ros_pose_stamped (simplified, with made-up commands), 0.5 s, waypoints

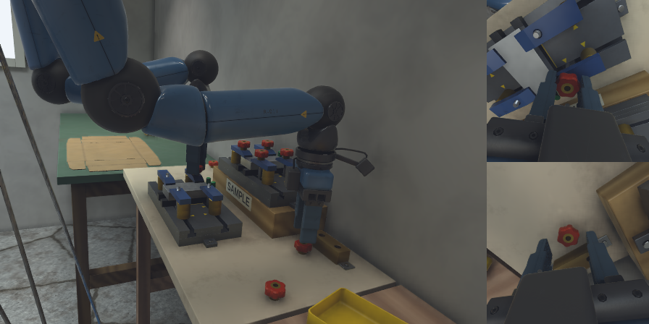R 530 -234 762, 0 0 -100, 42 91 0, 48. L 412 40 807, 0 0 -100, 64 77 0, 31. Base. Camera 141 -702 1046, 45 85 -27, 89 -45 8
right_pose: {position: {x: 0.5300, y: -0.2339, z: 0.7623}, orientation: {x: -0.212, y: -0.977, z: 0.002, w: 0.000}}
right_gripper: {position: 0.0479}
left_pose: {position: {x: 0.4117, y: 0.0401, z: 0.8073}, orientation: {x: -0.342, y: -0.940, z: 0.001, w: 0.002}}
left_gripper: {position: 0.0305}
base: {forward: 0.0000, left: 0.0000, turn_left: 0.000}

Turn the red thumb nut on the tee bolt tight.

right_pose: {position: {x: 0.5298, y: -0.2339, z: 0.7626}, orientation: {x: -0.212, y: -0.977, z: 0.002, w: 0.000}}
left_pose: {position: {x: 0.4119, y: 0.0400, z: 0.8110}, orientation: {x: -0.529, y: -0.849, z: 0.001, w: 0.002}}
left_gripper: {position: 0.0248}
base: {forward: 0.0001, left: 0.0000, turn_left: 0.000}
